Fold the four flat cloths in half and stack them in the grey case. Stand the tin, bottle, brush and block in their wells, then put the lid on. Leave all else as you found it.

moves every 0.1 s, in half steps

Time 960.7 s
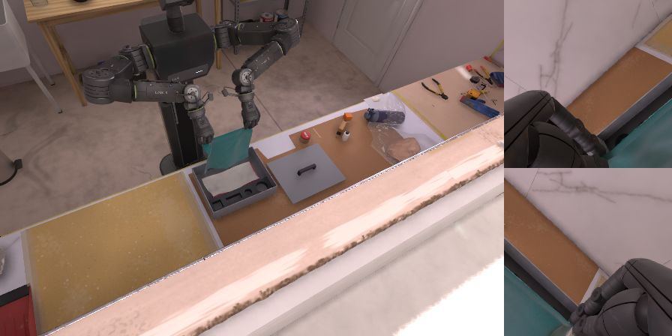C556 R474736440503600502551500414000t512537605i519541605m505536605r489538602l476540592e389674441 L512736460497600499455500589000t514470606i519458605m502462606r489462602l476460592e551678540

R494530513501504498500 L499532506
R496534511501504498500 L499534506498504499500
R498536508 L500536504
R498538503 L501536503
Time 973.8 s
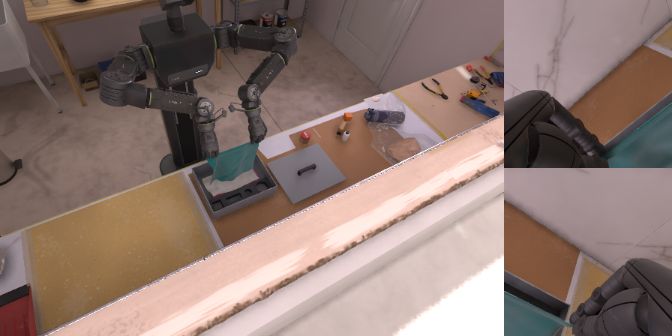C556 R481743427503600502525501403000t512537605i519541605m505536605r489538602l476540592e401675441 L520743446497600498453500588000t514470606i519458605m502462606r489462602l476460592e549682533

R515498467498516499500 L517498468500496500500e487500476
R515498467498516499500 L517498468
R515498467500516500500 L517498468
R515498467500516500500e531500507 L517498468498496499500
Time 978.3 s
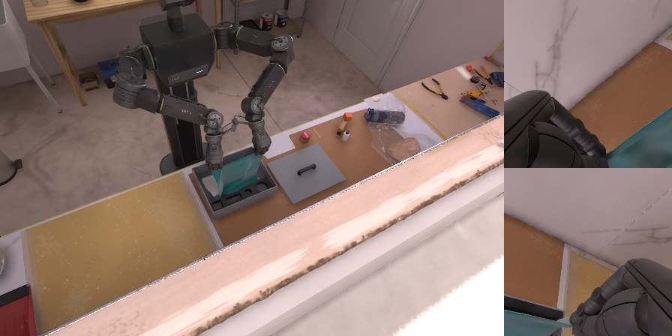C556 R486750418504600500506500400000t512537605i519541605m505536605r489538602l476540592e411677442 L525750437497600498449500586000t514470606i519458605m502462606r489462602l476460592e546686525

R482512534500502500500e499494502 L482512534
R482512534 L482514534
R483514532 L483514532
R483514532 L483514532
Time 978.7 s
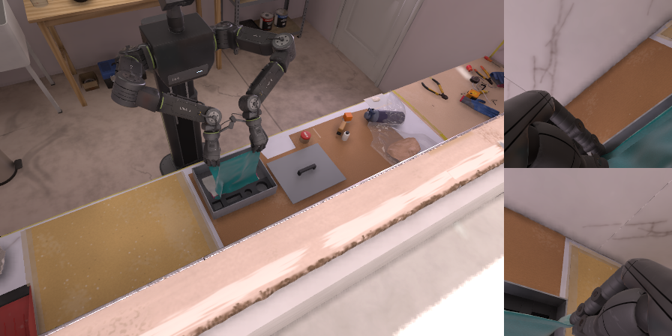C556 R483752423504600500505499400000t512537605i519541605m505536605r489538602l476540592e411676443 L522752443497600498449501586000t514470606i519458605m502462606r489462602l476460592e547686528

R481514531 L483514532
R481514531 L483514532
R482514529 L484514530
R484516530 L484516530
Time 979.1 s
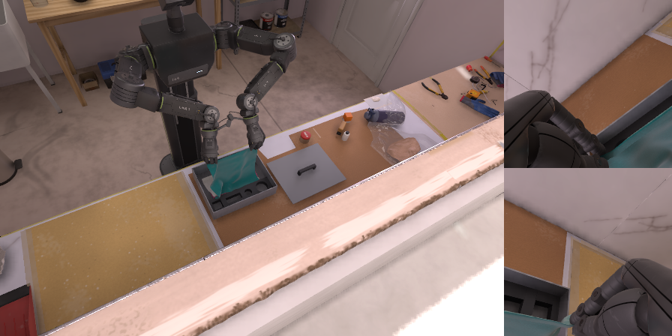C556 R480755428504600500505500400000t512537605i519541605m505536605r489538602l476540592e410677442 L519755448497600498449501586000t514470606i519458605m502462606r489462602l476460592e549687530

R484518530 L484516530
R484518530 L484518530
R484518530e508498502 L484518530e502504504
R485518528e513494506 L485520528
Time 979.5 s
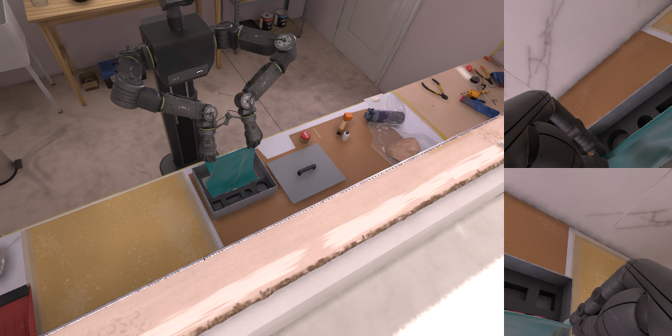C556 R478758433504600500505500400000t512537605i519541605m505536605r489538602l476540592e410677442 L517758453497600498449500586000t514470606i519458605m502462606r489462602l476460592e550689531

R485520528e514486508 L485520528
R485520526e515492507 L486520527
R485522526e516500505 L486522527
R485524526 L486524527
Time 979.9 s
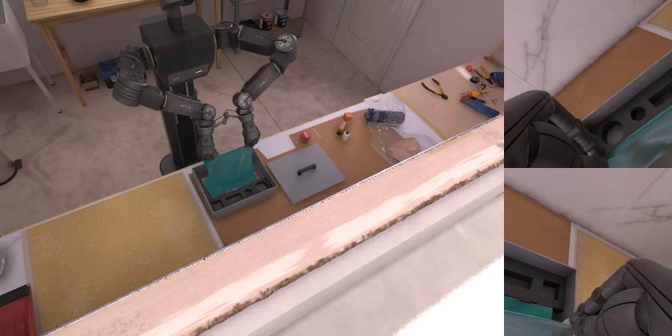C556 R476762437504600500505500400000t512537605i519541605m505536605r489538602l476540592e412676443 L515762457497600498449500586000t514470606i519458605m502462606r489462602l476460592e550690532

R485524526 L486524527
R486526524 L485524526
R487526522 L487526522
R489528519 L489528519
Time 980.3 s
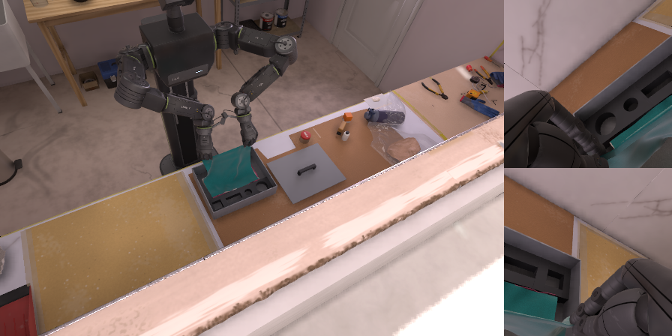C556 R474766441504600500505500400000t512537605i519541605m505536605r489538602l476540592e413678443 L513766461497600498449500586000t514470606i519458605m502462606r489462602l476460592e551692532

R490530517 L491530515
R492532514 L492532514
R493532512 L493534512
R495534509e516520500 L495534509
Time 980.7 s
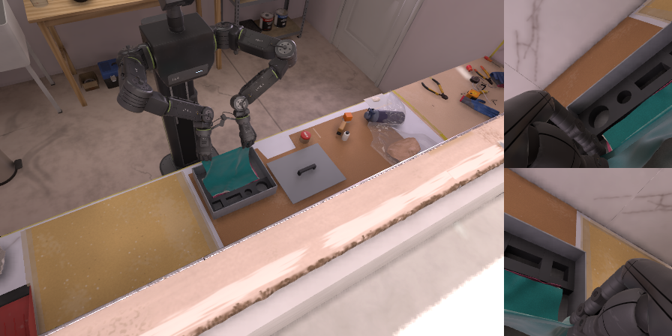C556 R473771443504600500505500400000t512537605i519541605m505536605r489538602l476540592e415681442 L512772462497600498449500586000t514470606i519458605m502462606r489462602l476460592e551696532

R497532505 L497532505e496514491
R498528503 L498528503e495514490
R500524500 L500524500
R501522498 L501522498
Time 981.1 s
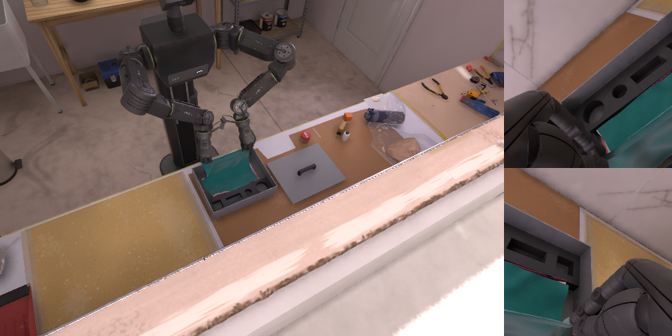C556 R473776443504600500505500400000t512537605i519541605m505536605r489538602l476540592e417684442 L512776463497600498449500586000t514470606i519458605m502462606r489462602l476460592e551699531

R500518496 L502518497
R500516496 L502516497
R499512497 L502512497
R499510497 L501508498
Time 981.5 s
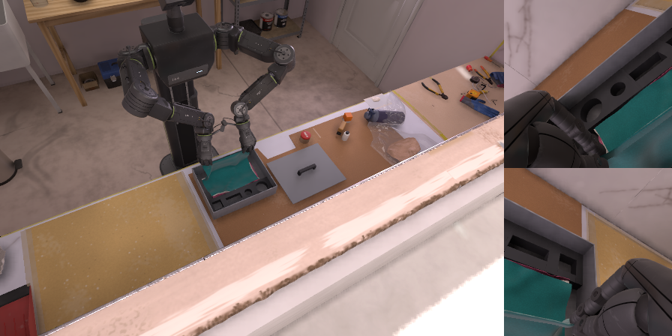C556 R473779442504600500505500400000t512537605i519541605m505536605r489538602l476540592e418686442 L512779462497600498449500586000t514470606i519458605m502462606r489462602l476460592e550701530

L498504499
hold
hold
L499500502
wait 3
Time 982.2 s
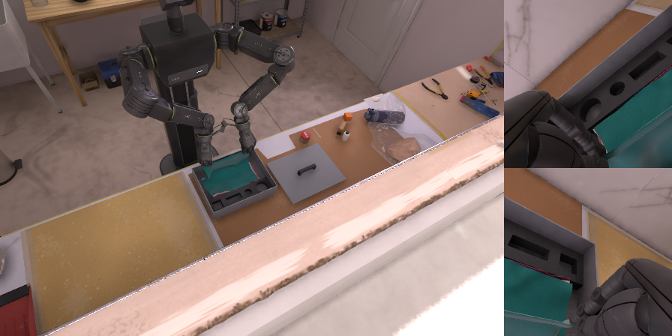C556 R473780442504600500505500400000t512537605i519541605m505536605r489538602l476540592e418687442 L512780462497600498449500586000t514470606i519458605m502462606r489462602l476460592e550701530

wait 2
R499500497 L499498497
R500500496 L501500494
R502502489502500501500 L503502488502502501500
R504504486 L505504484503502502500
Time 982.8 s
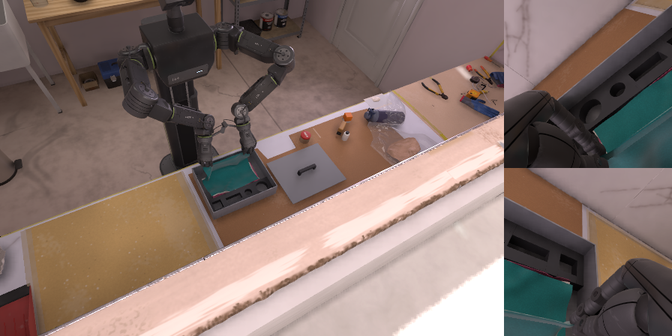C556 R474780441503600500505500400000t512537605i519541605m505536605r489538602l476540592e418687442 L513780460497600499450500586000t514470606i519458605m502462606r489462602l476460592e550701529

R506506478504500500500 L507506481
R508508475505498499500 L509508477505500503500
R509510473505498499500 L510510476
R511512474505500499500 L513512475505500503500
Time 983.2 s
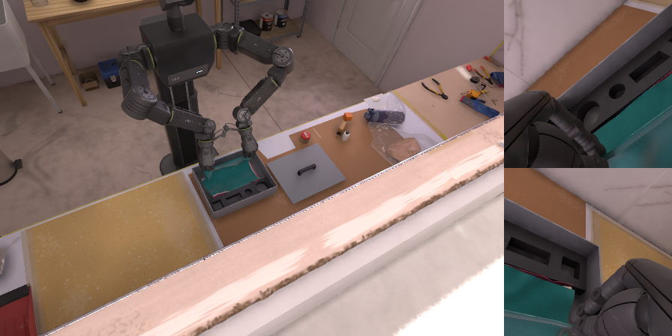C556 R475781437503600503506503400000t512537605i519541605m505536605r489538602l476540592e417689441 L514782457495600501450497586000t514470606i519458605m502462606r489462602l476460592e549702528

R511514474504500500500 L513516475505500503500
R513518475504500500500 L513518475e488504481
R513520475504500500500e494530494 L513518475503500502500
R513520475505500499500e492536493 L513520475503500502500
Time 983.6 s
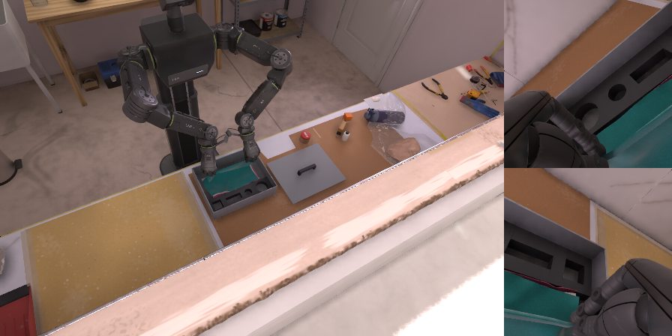C556 R478785432503600507506506400000t512537605i519541605m505536605r489538602l476540592e417692441 L517785452493600504450493586000t514470606i519458605m502462606r489462602l476460592e547703525

R510520476505500499500e492540493 L512520477505500503500
R510520476505500499500e496538495 L512520477505500503500
R509522477504500500500e493538496 L511522478
R509524477504500500500e495538497 L511522478503500502500
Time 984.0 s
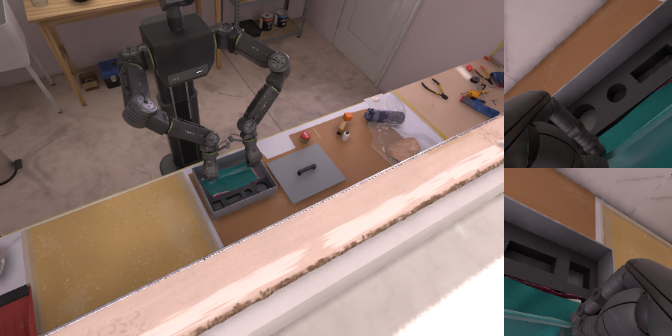C556 R480788429503599510506509401000t512537605i519541605m505536605r489538602l476540592e416698440 L518788448492599507450490586000t514470606i519458605m502461606r489462602l476460592e545704522

R510524480505500499500e498540499 L511524478503500502500e488512488
R510526480507500500500e500540500 L510524480505500503500
R510526480507500500500e502542501 L511524481506500501500
R508526479507500500500e499538502 L510524480505500503500
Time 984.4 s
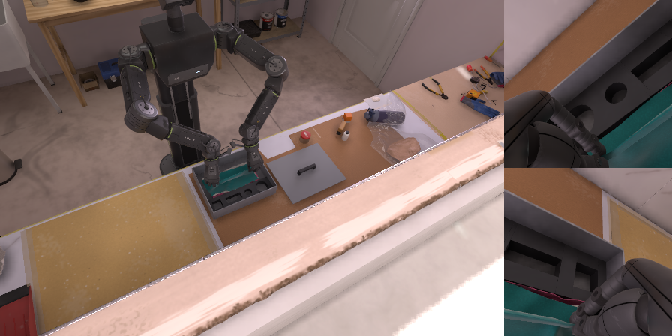C556 R482793425503599514506514401000t512537605i519541605m505536605r489538602l476540592e415704439 L521793444490599510450486586000t514470606i519458605m502461606r489462602l476460592e543707519

R508524479e505536503 L510524480505500503500
R507522481504500500500 L509522482505500503500
R507520485 L507520485
R504518489503500499500 L507518488
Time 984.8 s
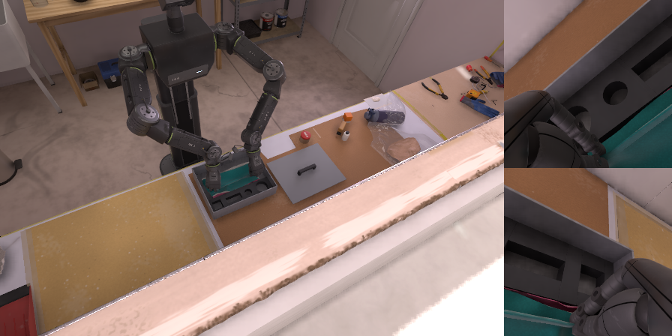C556 R483797422502599517506517402000t512537605i519541605m505536605r489538602l476540592e416709440 L522797441488598513451483585000t514470606i519458605m502461606r489462602l476460592e540710516

R505514491 L504514493
R503510495 L503510495
R501506498
hold
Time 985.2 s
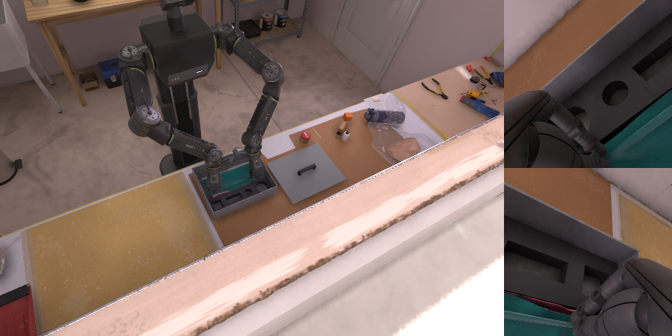C556 R484799420503598517506517402000t512537605i519541605m505536605r489538602l476540592e417711440 L523799440488598513451483585000t514470606i519458605m502461606r489462602l476460592e539711515

L499500502
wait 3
R498498499t502514495i498492497m499499499r500502500l500502500 Lt500482494i498508497m501503498r500498501l500499500
R498498499500502500500t501502498i499500499m499507500r500508501l498509501 L500498500t499492497i499498500m500494500r499492501l499493501
Rt501489500i499511501m500514501r500515501l499518501 Lt499505499i500488500m500485500r500487500l499485501
